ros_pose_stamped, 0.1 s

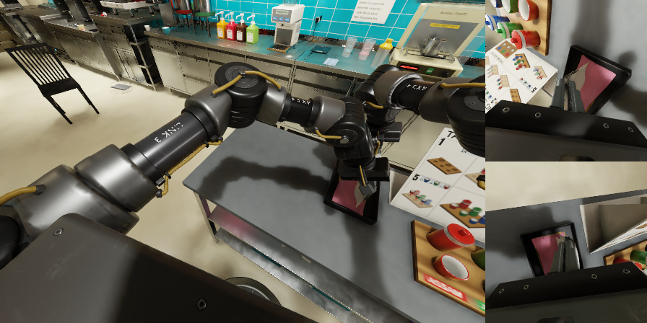R 712 -284 149, 18 -41 -89, -19 -91 38, 2. L 527 -245 147, 13 -60 -79, 17 80 -58, 8. Base. Head 20 49. Camera 124 27 593, 62 23 -75, 34 -94 0
right_pose: {position: {x: 0.7124, y: -0.2837, z: 0.1493}, orientation: {x: 0.970, y: -0.073, z: 0.110, w: 0.205}}
right_gripper: {position: 0.0019}
left_pose: {position: {x: 0.5272, y: -0.2447, z: 0.1467}, orientation: {x: 0.059, y: 0.945, z: -0.310, w: 0.089}}
left_gripper: {position: 0.0079}
base: {forward: 0.0000, left: 0.0000, turn_left: 0.000}
head: {pan: 0.349, tilt: 0.851}

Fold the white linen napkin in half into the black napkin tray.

right_pose: {position: {x: 0.7123, y: -0.3139, z: 0.1465}, orientation: {x: 0.960, y: -0.068, z: 0.110, w: 0.247}}
right_gripper: {position: 0.0013}
left_pose: {position: {x: 0.5261, y: -0.2755, z: 0.1449}, orientation: {x: 0.050, y: 0.933, z: -0.346, w: 0.088}}
left_gripper: {position: 0.0053}
